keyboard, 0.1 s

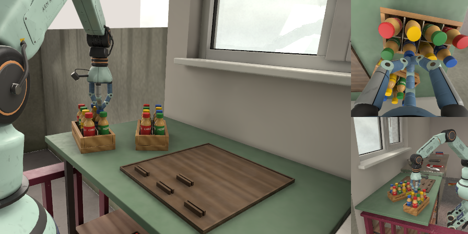R -272 232 976, 0 100 0, -12 0 99, 0, tips 0 -3 146, 6 5 146, -5 5 146. Base. Camera 382, 1 26 97, 100 -6 0

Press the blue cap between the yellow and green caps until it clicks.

> d6 r5 s11 z35
